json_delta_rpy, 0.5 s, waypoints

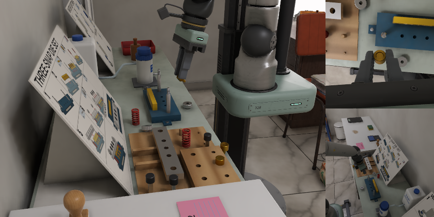R 257 -318 110, 5 -25 -97, -99 -17 0, 18. Camera 1103 -512 421, -89 15 -43, 17 98 -1

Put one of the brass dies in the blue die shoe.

{"arm": {"position": {"x": -29.5, "y": -17.4, "z": -16.6}, "rotation": {"roll": -14.2, "pitch": -2.1, "yaw": -13.8}, "grip": 0.00}}
